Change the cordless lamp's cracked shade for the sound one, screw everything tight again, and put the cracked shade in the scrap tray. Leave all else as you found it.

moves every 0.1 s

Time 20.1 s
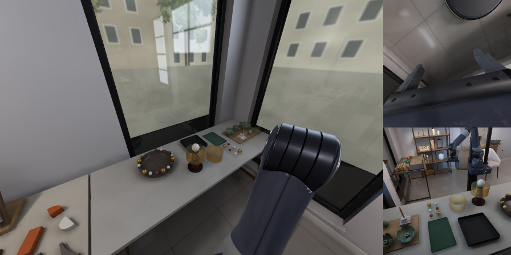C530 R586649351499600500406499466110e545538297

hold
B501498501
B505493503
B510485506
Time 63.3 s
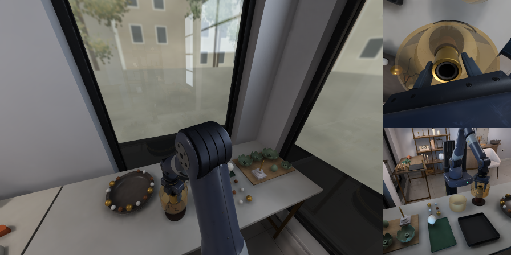C530 R473663351501600499578499437060e503541304

R500499500501559500500
R500499499500558501500
R501500500500559501500
R501500500500560500500
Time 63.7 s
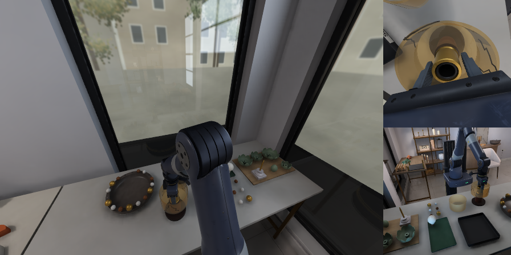C530 R473663352500600499511499401060e504541304

R500499500500559500500
R500499500500559501500
R501500499501559501500
R501500499500560500500
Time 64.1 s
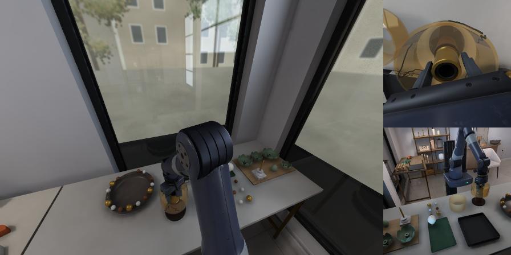C530 R473663351499600500421499438060e504541303

R501499500500560500500
R501499500500559501500
R501500499500559501500
R501500499500560500500
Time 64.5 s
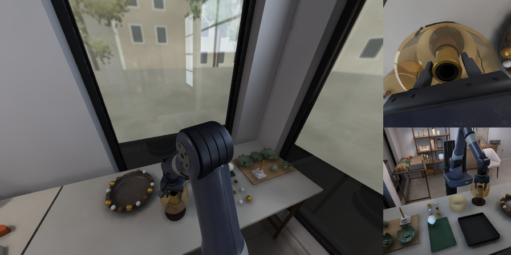C530 R473663352499600500403499524060e504541303

R500500500500559500500
R500499500501559501500
R501499500501559501500
R501499499500558500500
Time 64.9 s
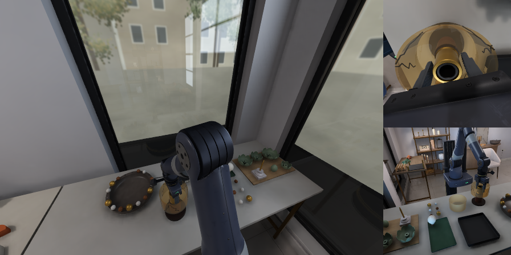C530 R473663352500600501449499586060e504541303

R501500500500558500500
R501500500500560501500
R501500500500559501500
R501499499500558500500
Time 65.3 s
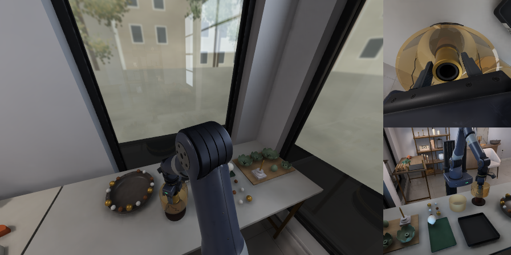C530 R473663352500600500545500589060e504541303

R501499499500548500485
R501499500501524500500
hold
R500500499500500500500
hold
R500500499500500500494
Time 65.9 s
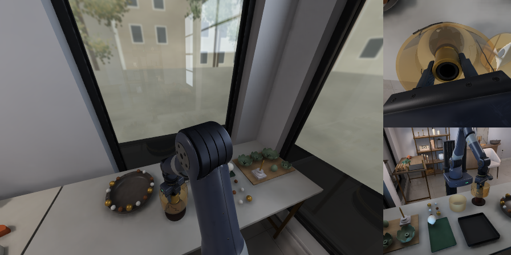C530 R473663352501600501571499570050e503541303

R500500500500488500500
R500500500500465500500
R500500500500447500500
R500500500500440499500
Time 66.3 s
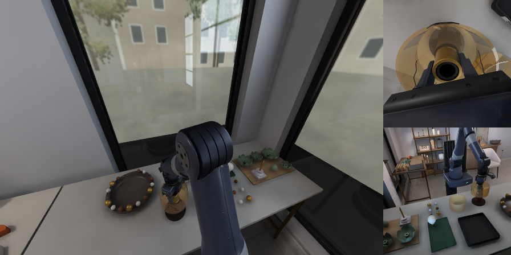C530 R473663352500600501533499594050e504541303

R500500499500441499500
R500500499500440499500
R500500499500440500500
R500500499500440500500
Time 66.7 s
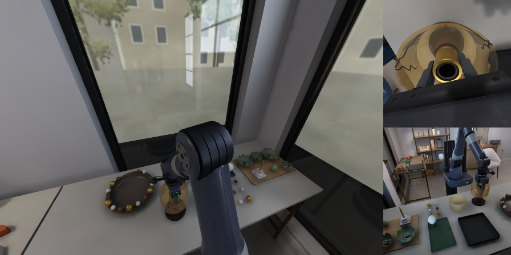C530 R473663352500600501447499585050e504540303

R500500499500440499500
R500500499500440499500
R500500499499441499500
R500500499499440499500
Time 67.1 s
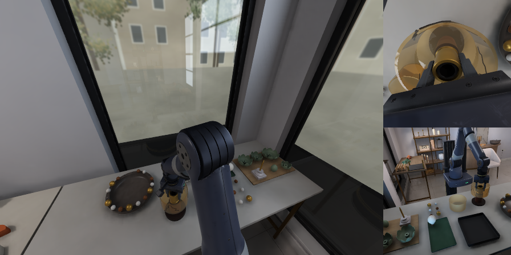C530 R473663352499600501403499522050e504540303

R500500499499440499500
R500500499500440499500
R500500499500441499500
R500500499500440499500
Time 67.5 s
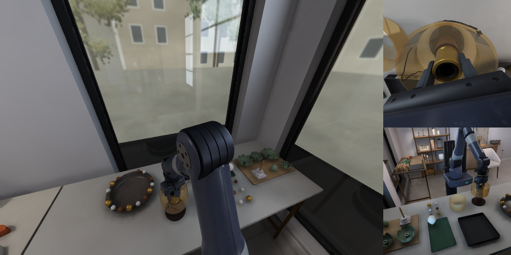C530 R473663352498600500422499438050e504541303

R500500499500440499500
R500500499500440499500
R500500499500441499500
R500500499500440500500
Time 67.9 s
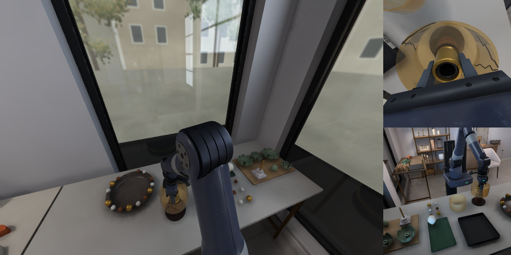C530 R473663352500600499511499401050e504541303

R500500499500440500500
R500500499500440500500
R500500499500440500500
R500500499500441500500
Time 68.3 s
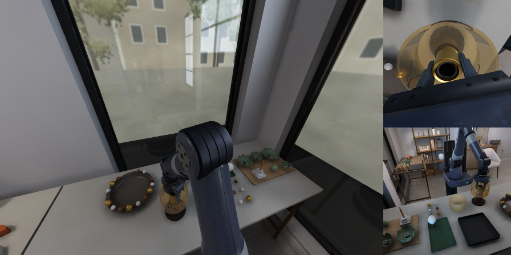C530 R473663352500600500585499448050e504541303

R500500499500440500500
R500500499500441499500
R500500499500452499500
R500500499500475499500
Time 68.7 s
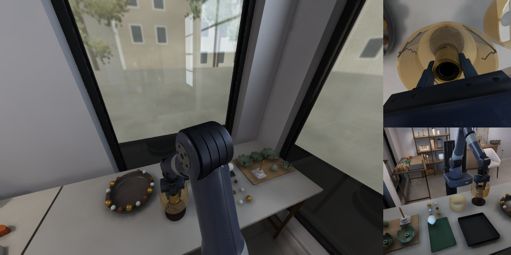C530 R473662352500600500596499528050e504541303

hold
hold
R500500500500500500500
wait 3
R500500499500500500510
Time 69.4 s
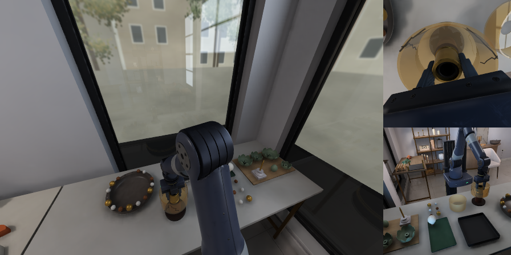C530 R473662352500600500594500534050e504541303

hold
hold
R501499500
R501499500500501500500
R501499500500517500500
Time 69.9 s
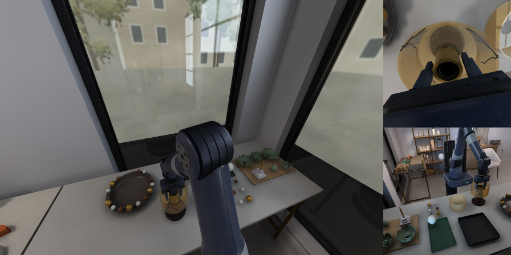C530 R473662351501600500594499533060e504540303

R501500500500540500500
R501500500500553500500
R500500500500556500500
R500499499500556501500
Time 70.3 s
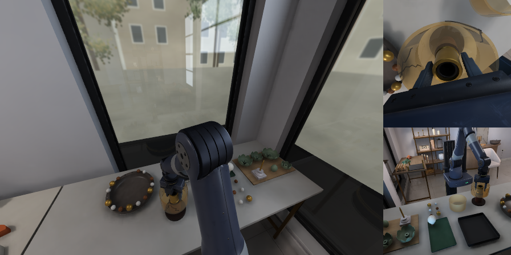C530 R473663352501600499593499463060e504541303

R501499499500556501500
R501499500500557500500
R500500500500556500485
R500500499500540500500
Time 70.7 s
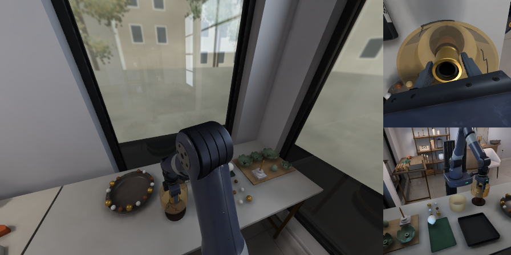C530 R473662352500600499532499405055e504541303

R501500499500516500500
hold
hold
R501499499500483500493
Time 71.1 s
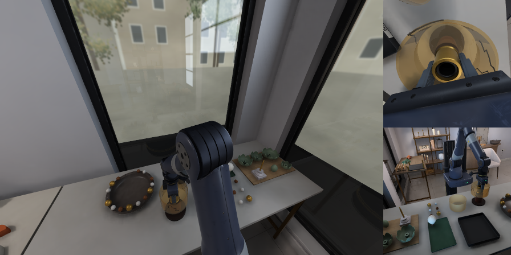C530 R473662352500600499518499402051e504541303

R501499499500459500504
R501499499500446500500
R501499500500444500500
R501499500500444499500
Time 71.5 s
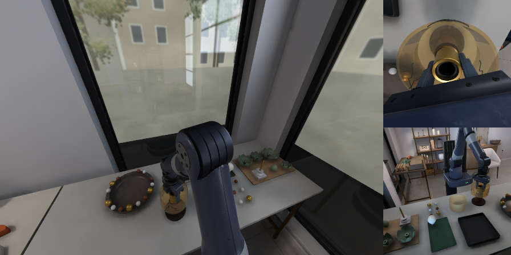C530 R473662351500600499579499438051e504541303

R501499500500443499500
R501498500500443499500
R501497500500445499500
R500496500500461499500
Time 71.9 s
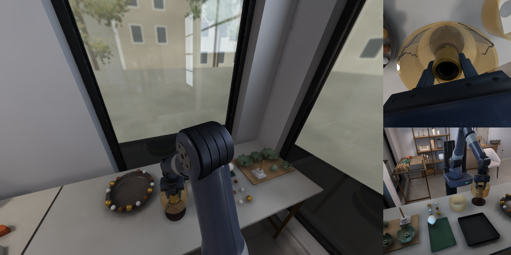C530 R473662351501600500598499519051e504540302

R500498500500482500500
hold
hold
R501488500
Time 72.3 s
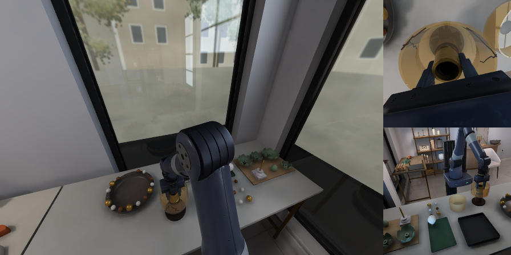C530 R473662351501600500594499534051e504540302

R501476500
R501470500
R501468500500501500500
R502463501500505500500
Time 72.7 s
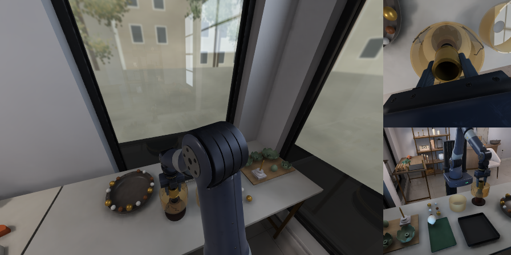C530 R473650352501600500594499534051e508537295

R505460504500510500500
R516466515500517500500
R528477527499523500500
R535493534499525500500
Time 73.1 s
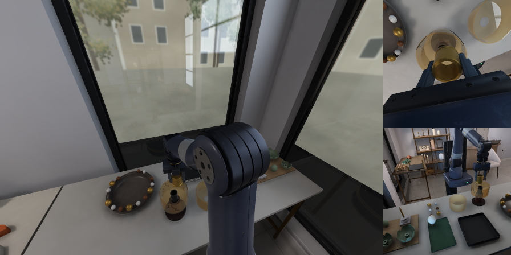C529 R480635359500600500600500510051e513535292

R537506536500526499500
R537514536501526499500
R536519535501525500500
R536522535501526500500
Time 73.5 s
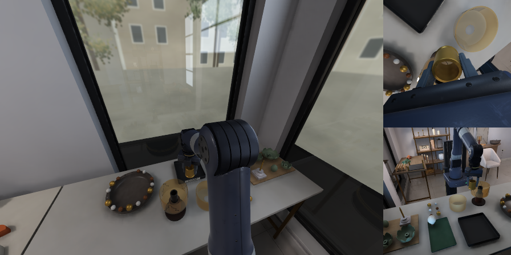C530 R495641375500600499596499471051e515539304

R535523535501526500500
R534523534500525500500
R534524534500526500500
R534524534501526499500
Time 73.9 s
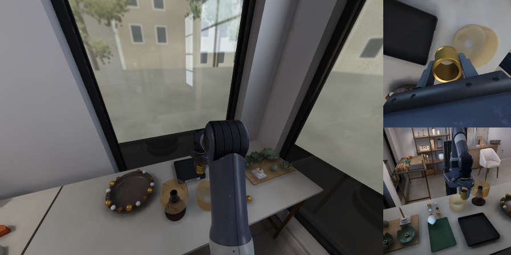C530 R510651390500600498577499436051e519547319

R534525534501526499500
R533524533501525500500
R534525533501526500500
R533525533501526500500
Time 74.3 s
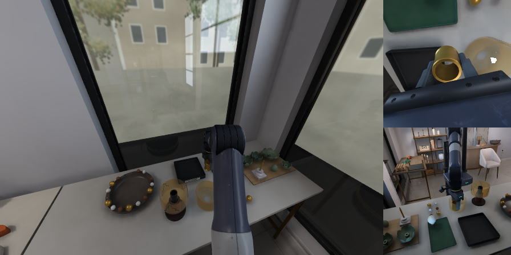C530 R525663405500600499545499411051e525558334

R533526533501525500500
R532527532501525500500
R529527529500525499500
R521525521500522499500
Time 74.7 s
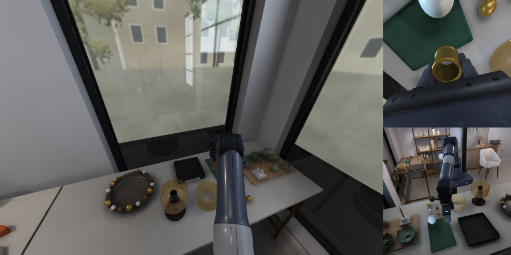C530 R537674418499600499513499401051e532575346

R512521512501517500500
R505510504501509500500
R501502501
hold
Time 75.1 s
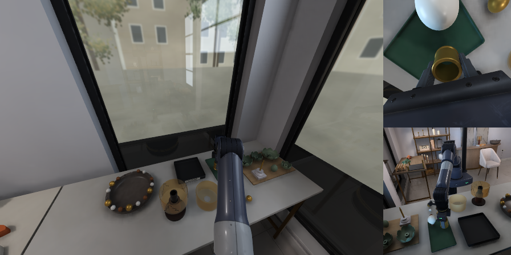C530 R542681423500600499492499400051e534581350

hold
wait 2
R500499498
R499498498
hold
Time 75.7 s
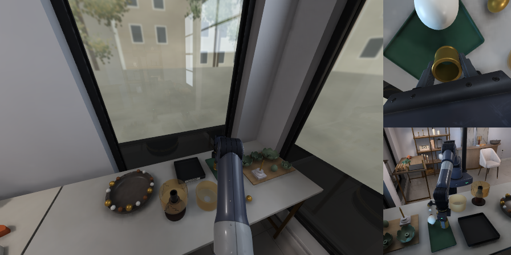C530 R542681423500600499492499400051e534581349

hold
hold
R500509499
R501519499
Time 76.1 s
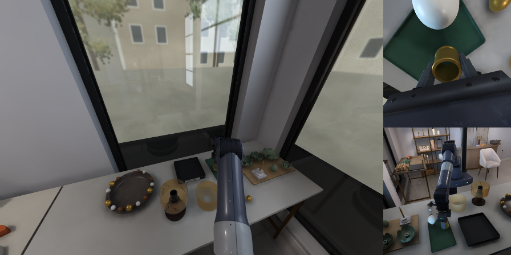C530 R542684423500600499492499400051e534581350

R501519499
R500512499
R500505499
hold
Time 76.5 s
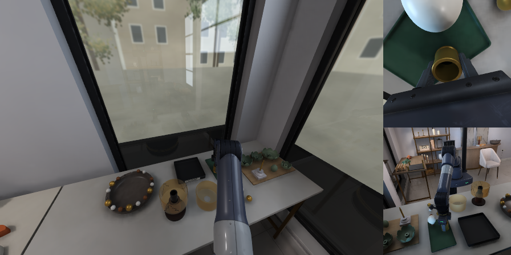C530 R542689423500600499492499400051e534585351

hold
R500500499500500500514
hold
hold
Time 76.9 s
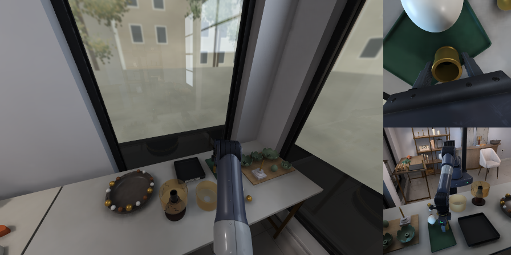C530 R542689423500600499492499400062e534585352

hold
R500492499
R500480499
R499466498501503500461
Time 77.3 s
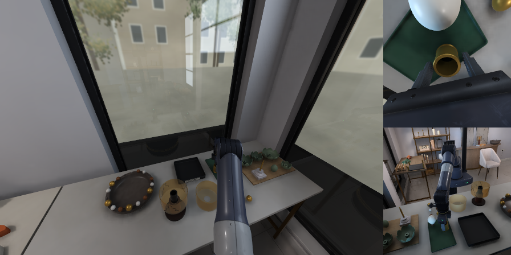C530 R542683423500600499491499400064e534583350

R498456496501509500500
R494452491500514500500
R489453484500517500500
R484457477500519500500
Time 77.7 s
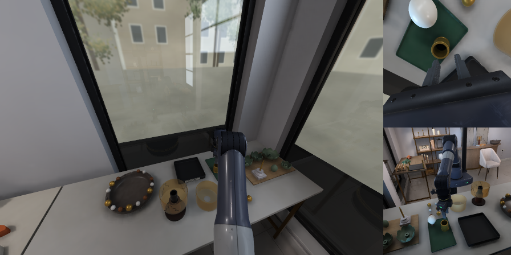C530 R538663418500600500469500405029e532569343

R479463470500520500500
R475470466500520500500
R473476462500520501500
R471481460499520501500
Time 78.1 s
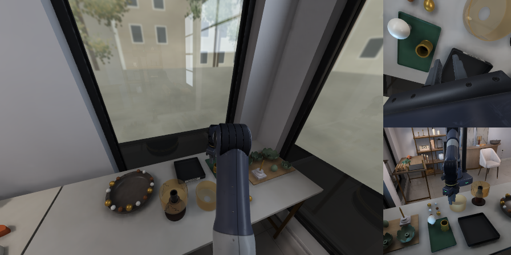C530 R527651403499600500442500419026e527554329

R470485458499520500500
R470489458500520500500
R470492458500519501500
R470493458500519501500
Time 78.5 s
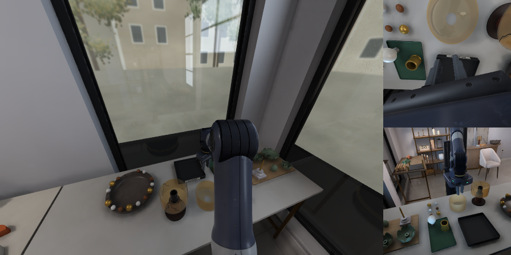C530 R516646387499600500422500437026e522543314

R469494458500520500500
R469495458500520500500
R470496459499520501500
R470497459499520501500
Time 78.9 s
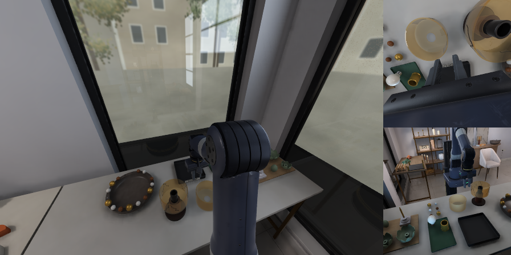C530 R501644366500600500406500467026e518537299

R470499458500520501500
R474502465500520501500
R481506474500520501500
R490507486500515501500
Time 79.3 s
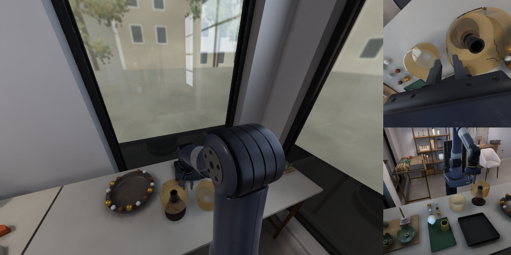C530 R491645353499600501400500493026e517534290

R497503495499507500500
R500500499499502500500
hold
hold
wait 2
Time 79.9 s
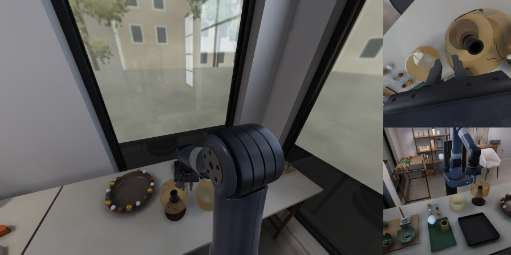C530 R490646351499600500400499500026e516534290

R501500501
hold
hold
hold
R501510500
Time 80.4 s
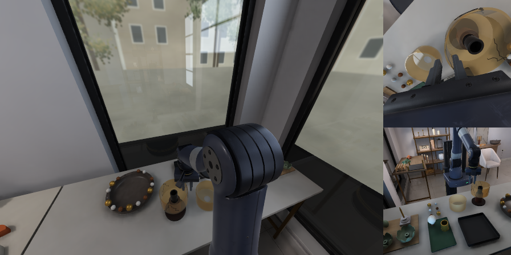C530 R491646352499600500400499500026e516534290

R501521500
R501528500
R500530500
R500526500
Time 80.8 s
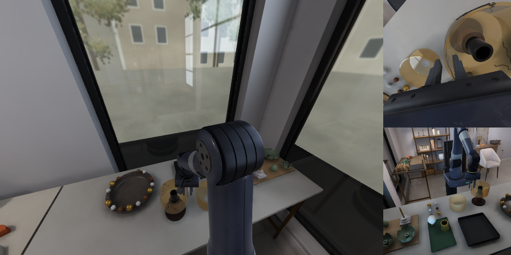C530 R491658352500600500400500500026e513537298

R501518500
R501509499
hold
hold
